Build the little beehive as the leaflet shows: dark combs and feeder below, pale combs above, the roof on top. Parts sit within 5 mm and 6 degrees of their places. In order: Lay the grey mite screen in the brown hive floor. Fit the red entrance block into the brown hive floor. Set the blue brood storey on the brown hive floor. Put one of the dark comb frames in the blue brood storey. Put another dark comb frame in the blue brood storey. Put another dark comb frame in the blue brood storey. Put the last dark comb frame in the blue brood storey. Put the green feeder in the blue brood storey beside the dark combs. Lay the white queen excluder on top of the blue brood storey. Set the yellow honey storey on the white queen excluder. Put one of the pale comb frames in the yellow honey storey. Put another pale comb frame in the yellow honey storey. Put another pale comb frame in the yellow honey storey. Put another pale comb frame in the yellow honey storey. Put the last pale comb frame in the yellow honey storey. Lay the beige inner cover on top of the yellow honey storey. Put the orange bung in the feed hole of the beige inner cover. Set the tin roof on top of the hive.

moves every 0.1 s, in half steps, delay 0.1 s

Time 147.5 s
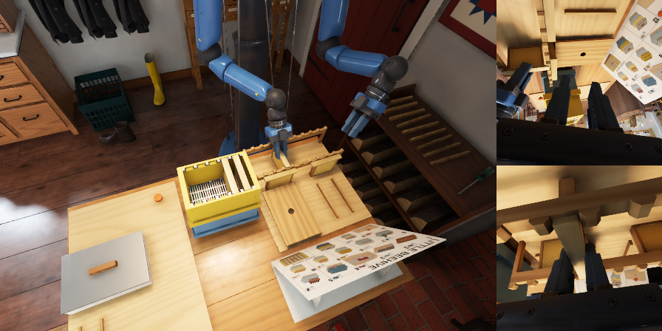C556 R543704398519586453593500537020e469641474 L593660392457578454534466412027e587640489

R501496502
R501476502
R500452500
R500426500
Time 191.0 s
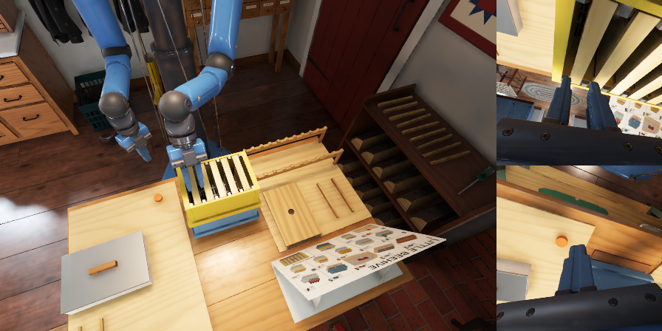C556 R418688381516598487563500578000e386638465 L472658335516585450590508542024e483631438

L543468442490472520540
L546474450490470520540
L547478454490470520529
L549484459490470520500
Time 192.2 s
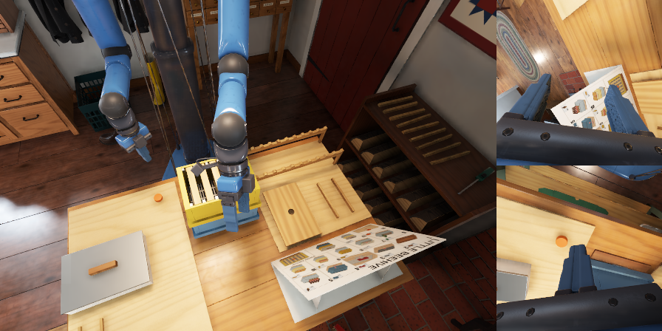C556 R418688380516598487563500578000e386638465 L503651309510582444529552580075e495621420

L546528498495470523500
L544532504495470523500
L543532506495472523500
L541536509495472523500
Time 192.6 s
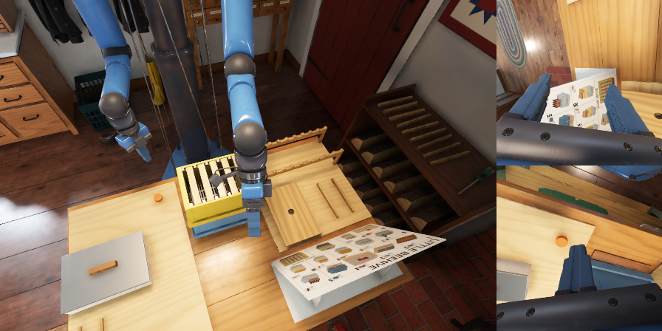C556 R418688380516598487563500578000e386638465 L514657308509582443501557582075e500621421

L540538511497470520500
L538540516497470520500
L536542519495470523500
L536544519497472522500
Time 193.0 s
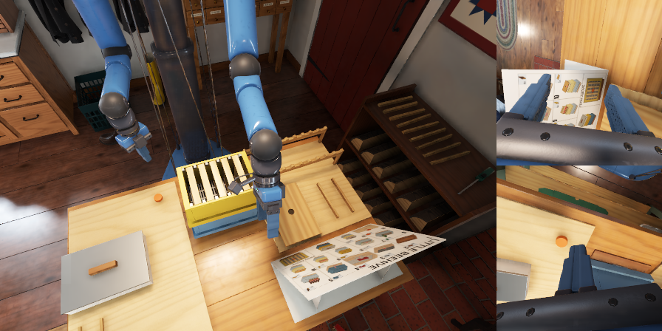C556 R418688381516598487563500578000e386638465 L523666311508582443472557577075e504622423

L535544520497472520500
L534546524497470520500
L533544527495470521500
L533544527495470521500
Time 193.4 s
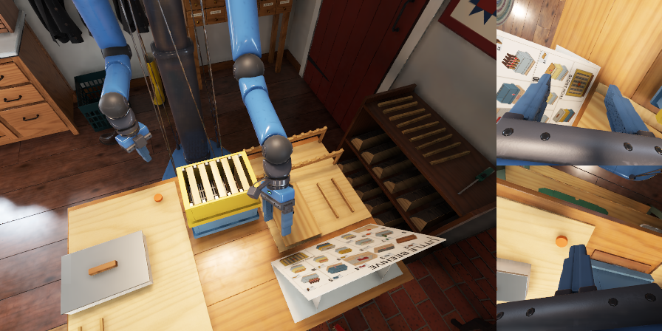C556 R418688380516598487563500578000e386638465 L531676315507581442447552567075e507624427

L532546529497468520500
L530544530497468520500
L530544530494470519500
L528544532494470519500
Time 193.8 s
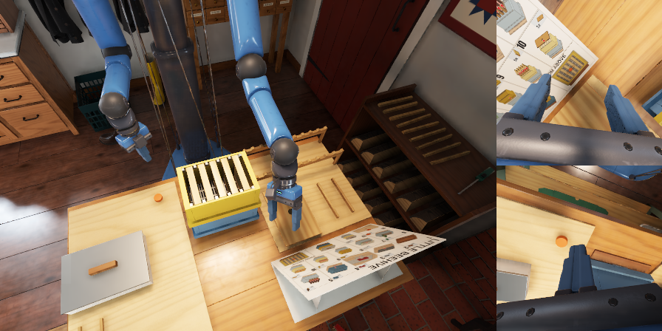C556 R418688381516598487563500578000e386638465 L538686322508581442424543549075e509627431

L529542534496468518500
L527542535496468518500
L527540535494470519500
L527538535493470517500
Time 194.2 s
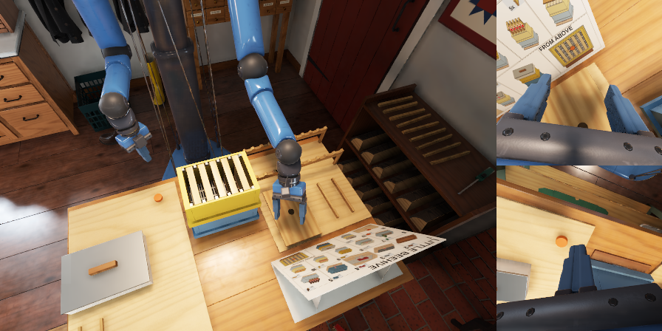C556 R418688381516598487563500578000e386638465 L544696329510580441409532527075e510629436

L529538534493468515500
L529536534491468516500
L529534534491468518500
L529530534491468516500
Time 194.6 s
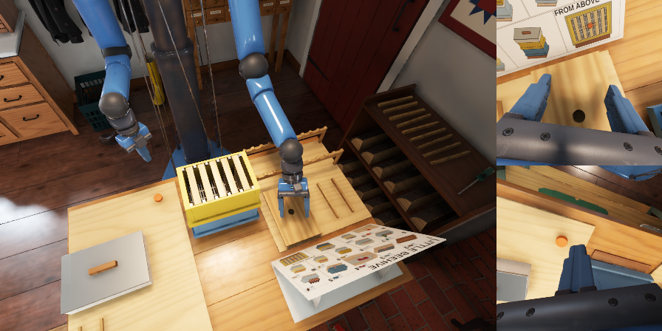C556 R418688381516598487563500578000e386638465 L551705336514578439402520503075e511632441

L529528534490468514500
L531526534490468514500
L530522530490470514500
L524518525493474511500
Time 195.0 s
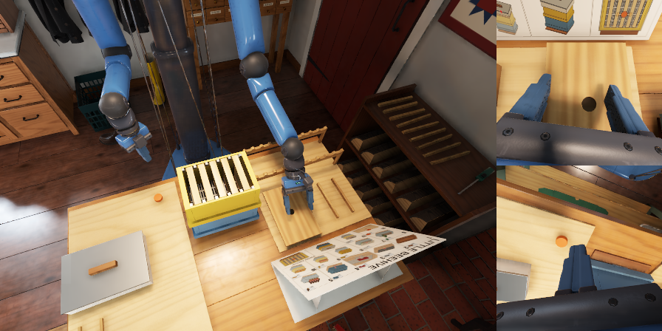C556 R418688381516598487563500578000e386638465 L558711344520576438403507477075e512633445

L517512517494482508500
L510506509497492503500
hold
hold
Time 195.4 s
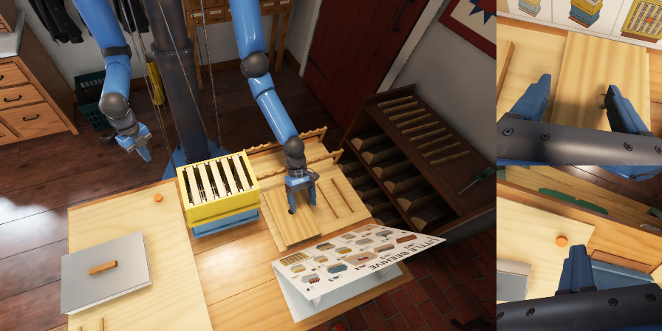C556 R418688381516598487563500578000e386638465 L562714348524574437407499464075e512634446

hold
L499510498
L499520498500502500500
L499522498
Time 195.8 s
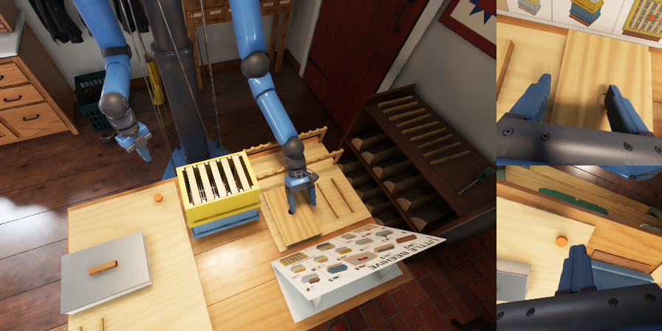C556 R418688381516598487563500578000e386638465 L562716348524574437407500464075e513633446

L500520500
L500512500
hold
hold
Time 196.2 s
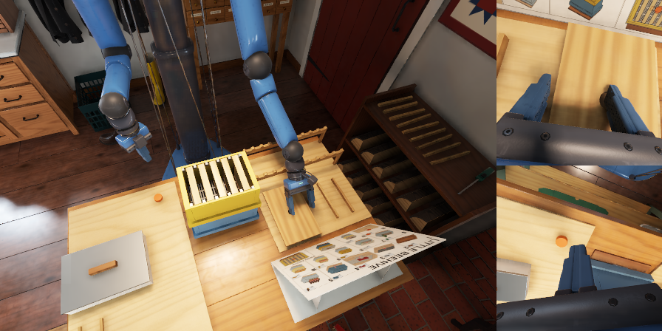C556 R418688380516598487563500578000e386638465 L562719348524574437406500465075e514632442

L498500501500500500460
L498500501500500500460
L500500500500500500460
L500500500500500500460
L500500500500500500460
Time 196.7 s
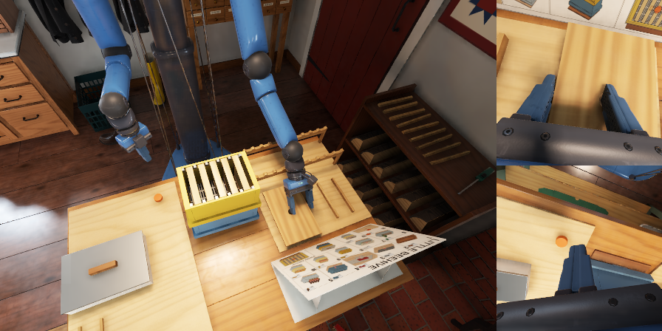C556 R418688381516598487563500578000e386638465 L562719348524574437406500465061e514632442

L500500500500500500490
R499498498500500500540 L500496500500500500490
R501496491500500500540 L500476500500500500490
R506498481500500500540 L500448500
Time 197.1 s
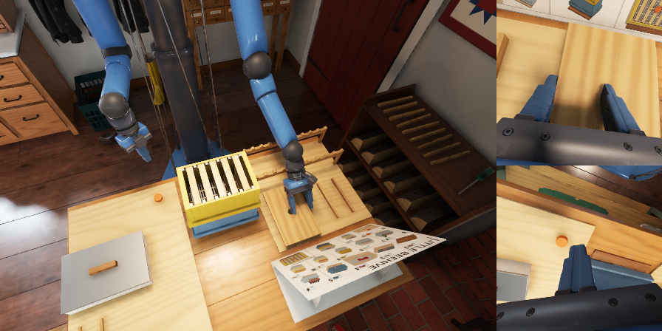C556 R418688380516598487563500578000e386638464 L561719348524574437406500465060e514632443

R509514467500500500540 L500422500
R511534454500500500533 L499406498500500500500
R512550445 L500416483500506500500
R513560440 L499434462501512502500
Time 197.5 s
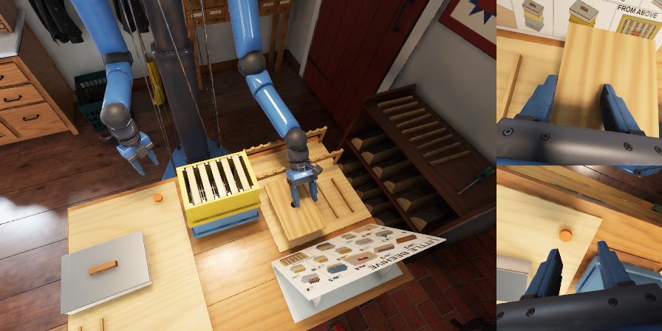C556 R420693372516598487563500578054e388640457 L561701347523575438406500465060e510636450

R514564444 L498442435501520502500
R512562451 L496440417501526502500
R507550466 L494432417500528500500
R502536482 L488424424497530499500
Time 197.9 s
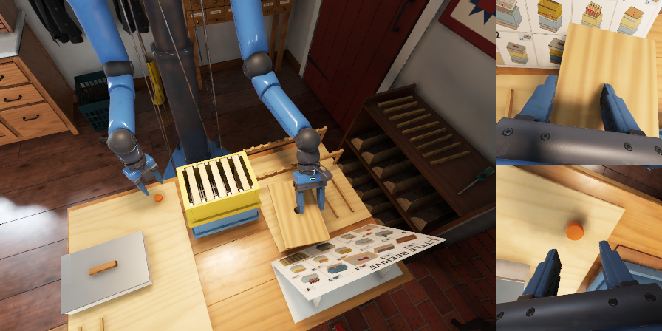C556 R423707360516598487563500578054e391641445 L561688332512575435402500481060e514631441

R501518496 L478416433496532499500
L470412440496532499500
L462414448495534498500
R501500502 L456418454495536498500
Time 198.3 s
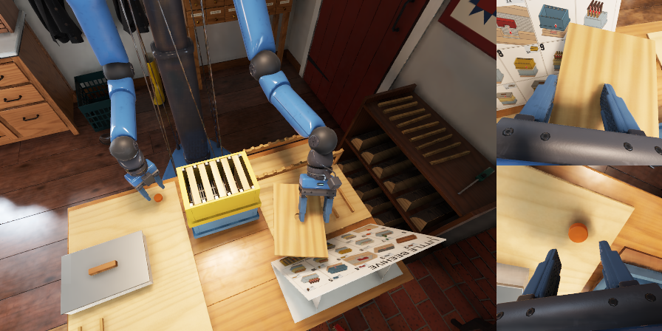C556 R423711358516598487563500578054e392641442 L556672319499574433400501503060e520623429

L449426465495536498500
L442434474497536497500
L435446485497536497500
L430454495497538499500
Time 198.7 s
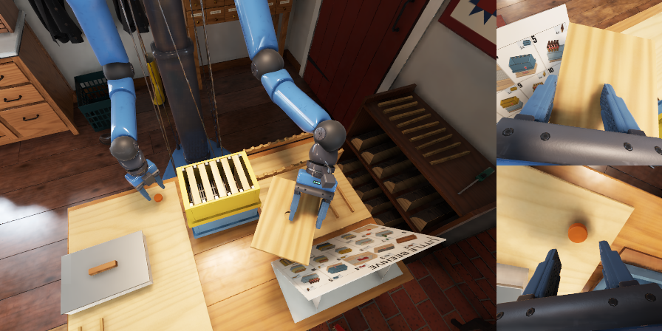C556 R423711358516598487563500578054e392641442 L543654310480572433406504533060e521617422

L425466505497538499500
L422476513499536498500
L418488521502536499500
L416496528502538499500
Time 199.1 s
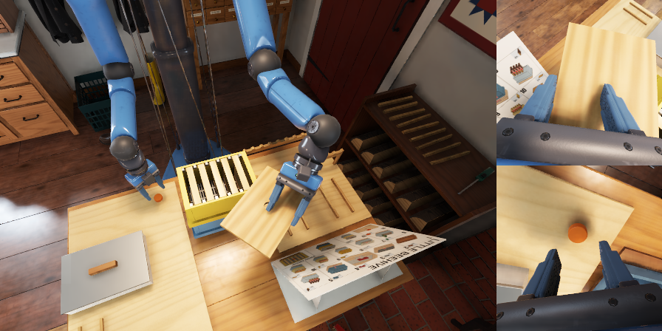C556 R423711359516598487563500578054e392641442 L526648312463572441419507559060e518616420

L413508537502538499500
L412514544503536501500
L413520554504536501500
L414528562506536500500
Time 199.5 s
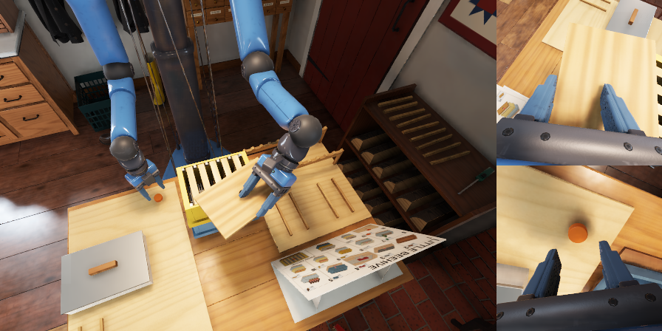C556 R423711358516598487563500578054e392641442 L507650321448573455439506579060e513619422

L417534565507534502500
L423534565507532502500
L440528553505526502500
L459522540505518502500
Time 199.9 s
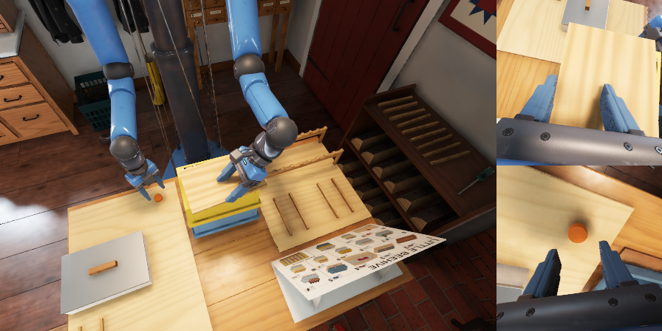C556 R423711359516598487563500578054e392641442 L490657335439575473461502592060e507625427

L478512523
L494502506
hold
hold
L502508499500502500500
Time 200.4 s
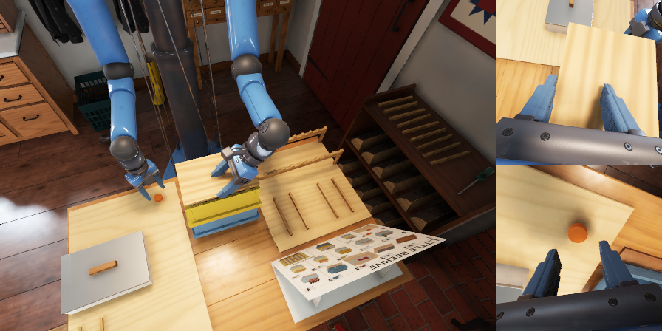C556 R423711359516598487563500578054e392641442 L486659339437574477466500594060e505626429

L504516499
L502516499
L500512500
L500506500
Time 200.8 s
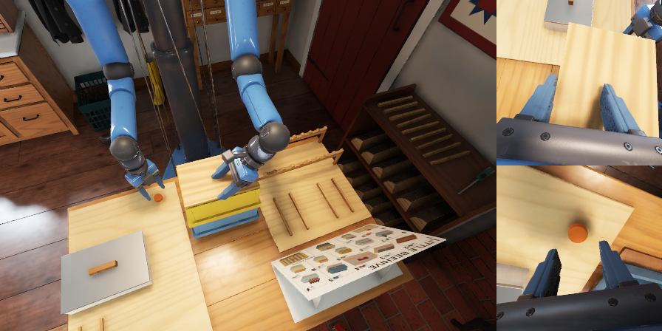C556 R423711359516598487563500578054e392641442 L486662338437574478467500595060e505626429

hold
hold
L500500500500500500510
hold
hold
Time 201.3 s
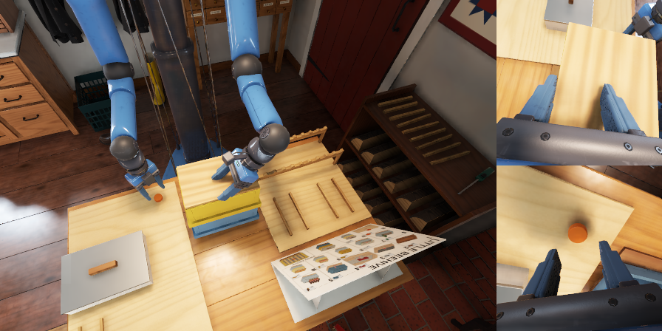C556 R423711359516598487563500578054e392641442 L486663338437574478467500595060e505626429

hold
R500500500 L500496500
R500512500 L500482500
R500524500 L503466501
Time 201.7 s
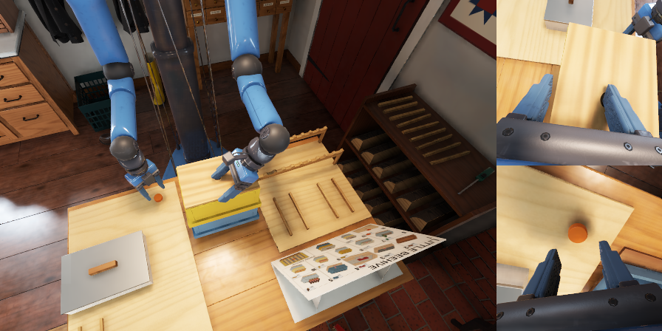C556 R423711359516598487563500578054e392641442 L486663338437574478467500594070e505626429

R498526501500498500500 L519464506496500499500
R498524501 L539472514492500496500
R501514502 L564482520488500496500
L585492525485500495500
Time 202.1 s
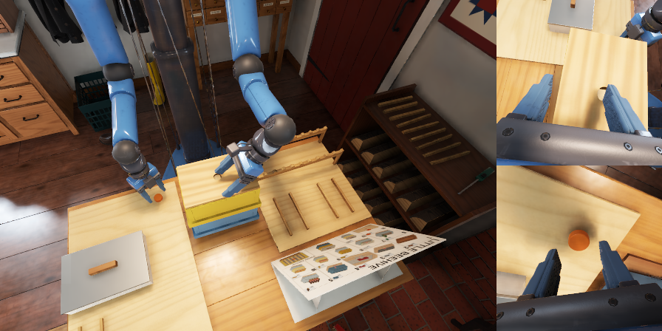C556 R423716358516598487562500578054e393641441 L490656340438574476467503594070e507627430

L594498530483500493500
L595500530481500494500
L595502528483500493500
L592506527483500493500
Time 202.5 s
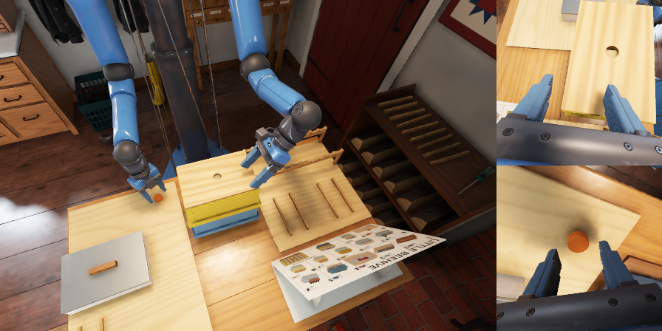C556 R423717359516598487562500578054e393641441 L511655346441573466467517593070e513629437

L586524527483500493500
L578544523485500493500
R500500500 L557566516490500495500
L536582511492500496500
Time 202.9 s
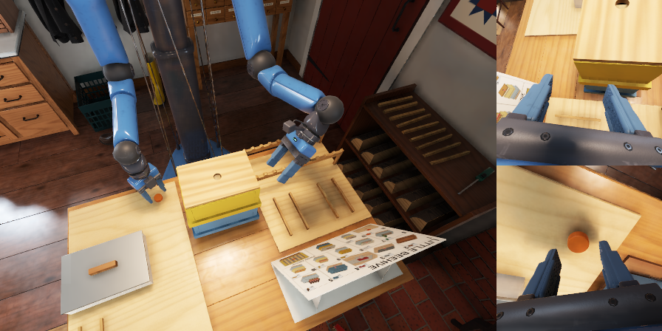C556 R423717359516598487562500578054e393641441 L530660351445571456469531590070e518630442

L517590505
L504590501
L500572500
L501550502
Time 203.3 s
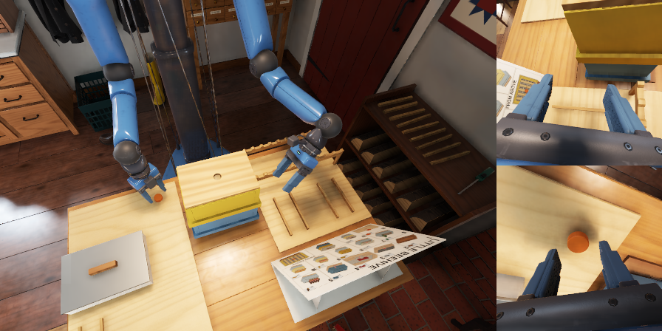C556 R423717359516598487562500578054e393641441 L535680352445570454469534589070e520630443

L501524502
hold
hold
R500512500
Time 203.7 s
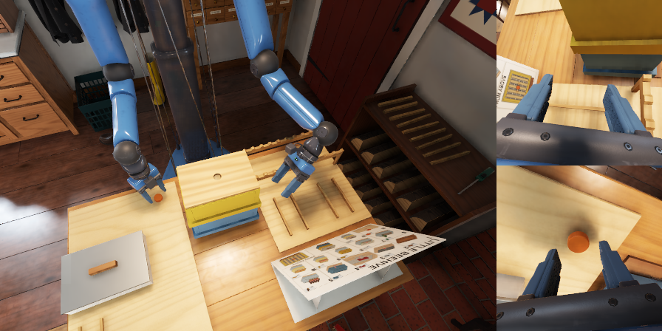C556 R423717359516598487562500578054e393641441 L535686352445570454469534589070e520630443

R499524498
R500528500
R500524500
R500514500 L500500500
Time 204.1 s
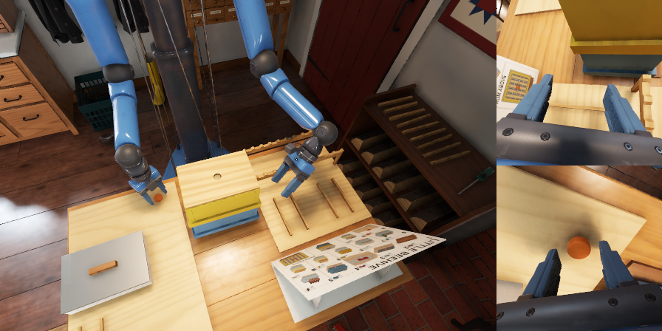C556 R423721359516598487562500578054e393641440 L535686353446570454469534589070e520630443

hold
hold
R499498503500500500460
R501500502500500500460
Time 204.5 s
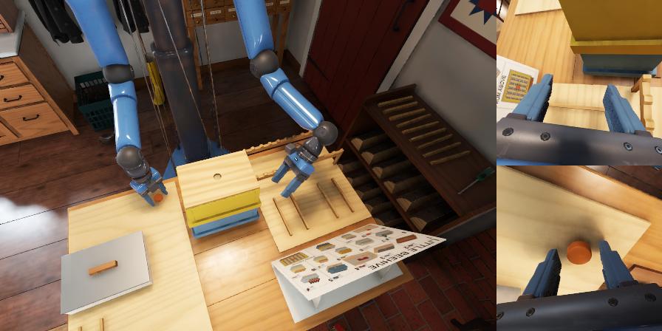C556 R423723358516598487562500578054e393641439 L535686352446570454469534589070e520630443

R500500500500500500460
hold
R500498500500500500461
hold
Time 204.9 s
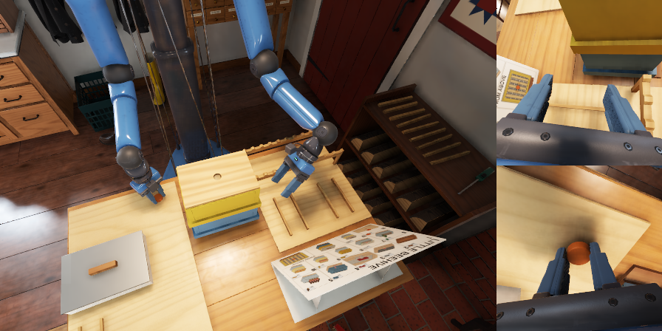C556 R423723359516598487562500578030e393641440 L535686352446570454469534589070e520630443

R500496500
R499476498498502501500
R497454491
R494434470497506503500
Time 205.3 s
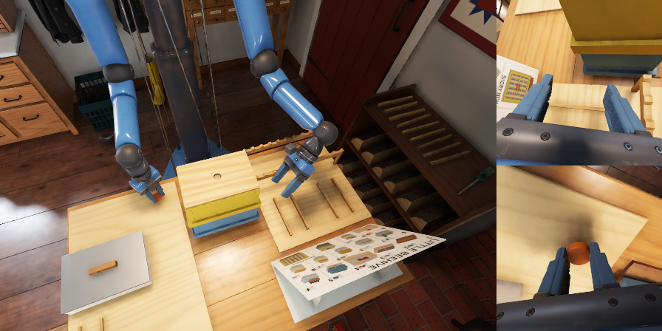C556 R423719358516598486563501578030e393641440 L535686352446570454469534589070e520630443

R493418450494512506500
R493412443492514507500
R495410444492514507500
R500408447491514505500
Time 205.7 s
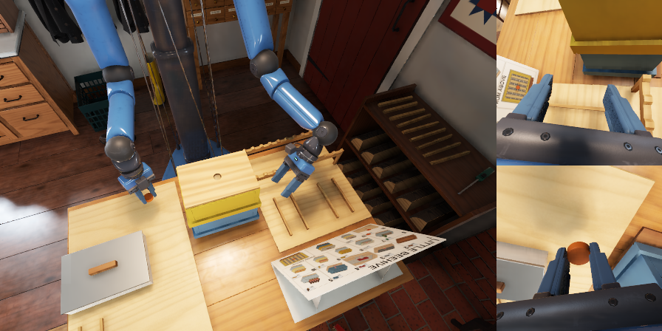C556 R421701348510597480569507572030e394641437 L535686352446570454469534589070e520630443

R507406453493514505500
R517404458495514504500
R527406463494514502500
R542410470496510499500
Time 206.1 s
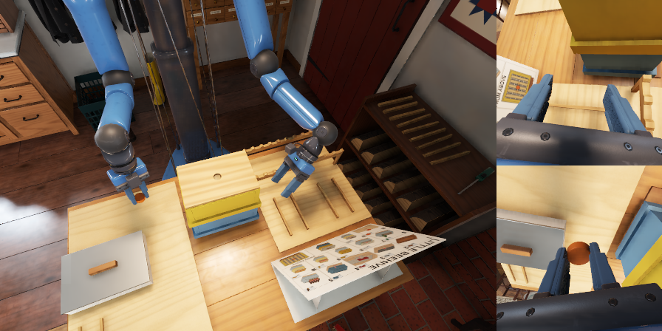C556 R424680337505596474576513563030e397641428 L535686352446570454469534589070e520630443

R557416475497506499500
R571426485499502498500
R583438496501498496500
R593450505502494495500
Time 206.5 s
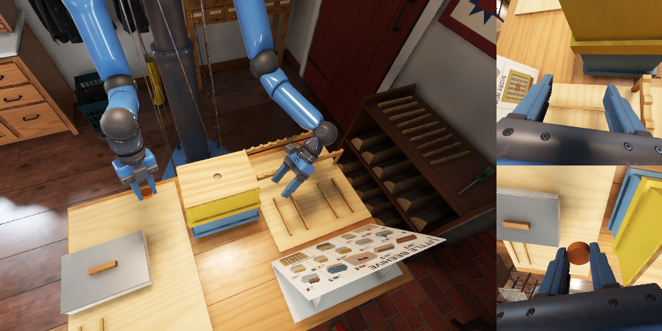C556 R438662333505596472579513560030e403638417 L535687352446570454469534589070e520630443

R596462515505492496500
R600472524507490495500
R602480530509488495500
R600488537509486495500
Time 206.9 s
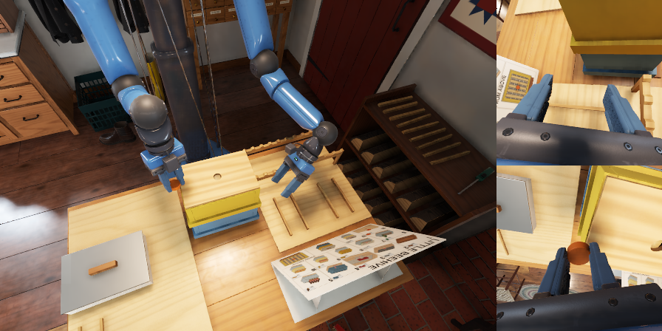C556 R460655337509597477575509565030e413634410 L535686352446570454469534589070e520630443

R596496544509486495500
R589502547507486495500
R575508543507486495500
R547520530506492498500
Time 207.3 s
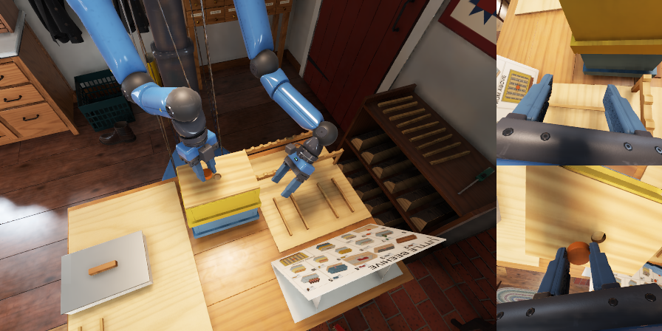C556 R480654346514598484568503573030e422631408 L535687352446570454469534589070e520630443

R522528513504496499500
R508520504
hold
hold
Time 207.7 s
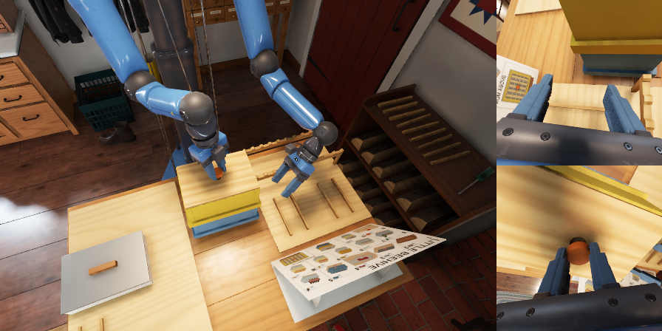C556 R485659349515598487566500575030e424631409 L535686352446570454469534589070e520630443

hold
R500510500
R498518501499500498500
R498518501
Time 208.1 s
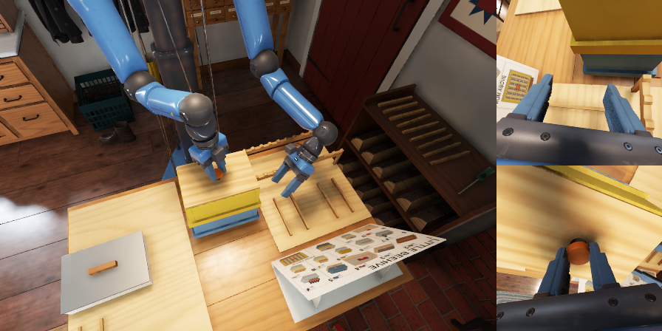C556 R485660349516598486566500575030e423631409 L535686352446570454469534589070e520630443

R498512501
R500506500
R500502500
hold
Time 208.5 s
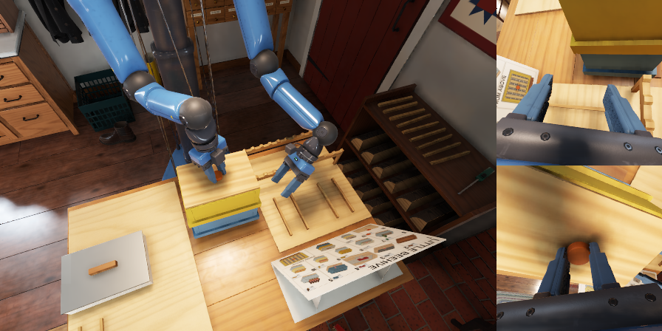C556 R485663349516598486566500575030e422631410 L535686352446570454469534589070e520630443

hold
R498500501500500500513
hold
hold
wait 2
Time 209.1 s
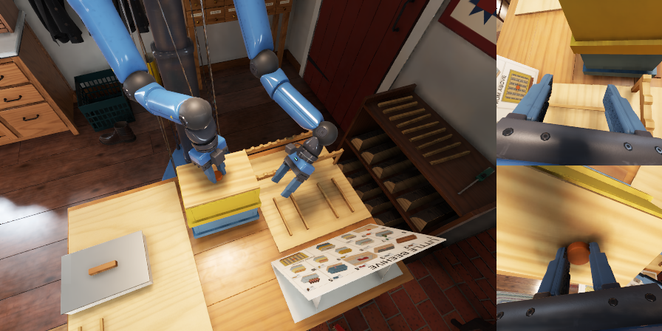C556 R485663349516598486566500575032e422632410 L535686352446570454469534589070e520630443

hold
R500486500
R500462500
R492448494498502501500
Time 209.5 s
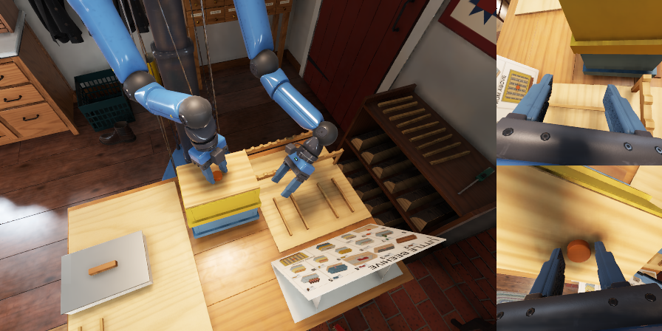C556 R485660349516598486566500576043e422631410 L535686352446570454469534589070e520630443

R475446483497504499500
R450464467497508497540
R427490450494512496540
R413510442492514496540
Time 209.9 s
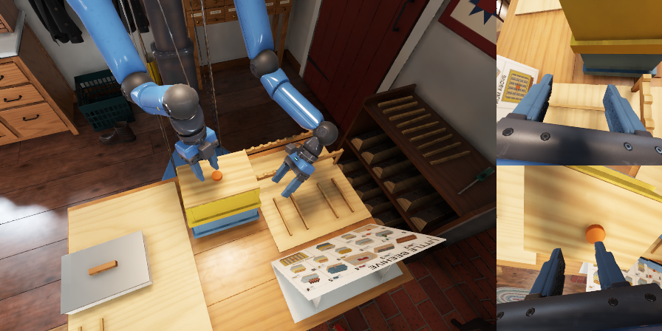C556 R477651343517597483569501572043e422631407 L535687353446570454469534589070e520630443

R409520441492514494540
R411524440492514494533
R411524440492514496500
R411524440492514496500
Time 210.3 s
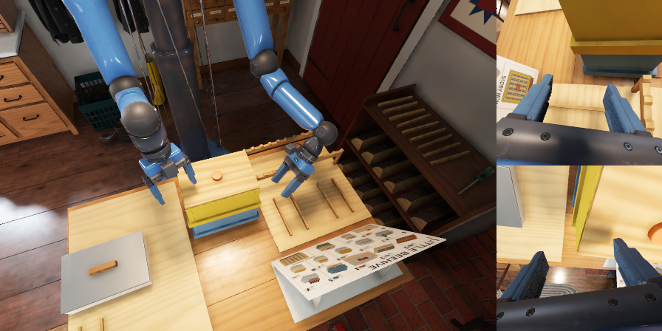C556 R457656330519595475577501564094e412634408 L535686352446570454469534589070e520630443

R412524442492514494500
R411524440492514494500
R411524440492514496500
R411524440492514496500
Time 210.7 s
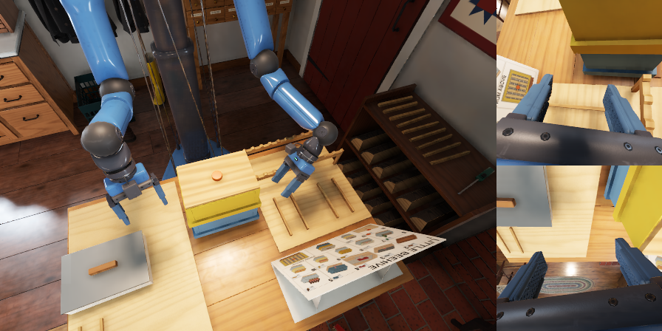C556 R437661316520593468583502556094e404635407 L535686352446570454469534589070e520630443

R411522440490514495500
R411522440490514495500
R411524440492514494500
R413530442492514496500
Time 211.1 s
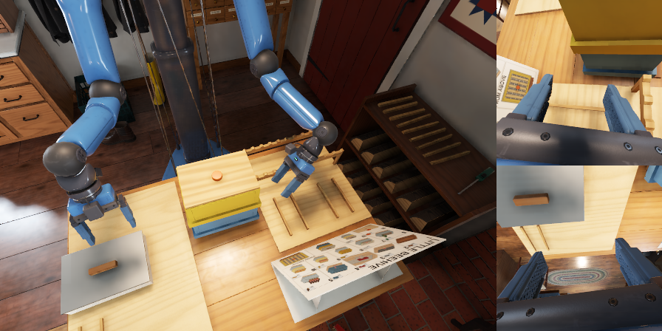C556 R417667303520590460588501547094e398634404 L535686352446570454469534589070e520630443

R419542446492514496500
R433560454492512496500
R449580465495508498500
R469594479497506499500
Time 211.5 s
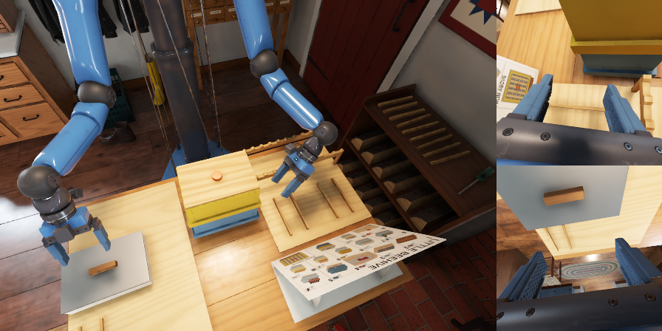C556 R400678292519587454592500538094e392632399 L535686352446570454469534589070e520630443

R487602492
R500594500498500501500
R503570501
R503542501
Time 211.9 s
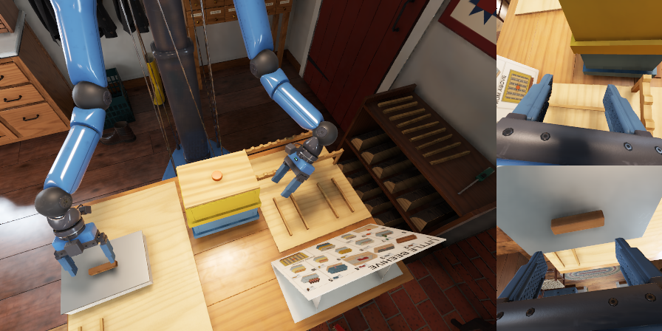C556 R397699290518587453593500537094e391630396 L535686352446570454469534589070e520630443

R503518501
hold
hold
R503514501
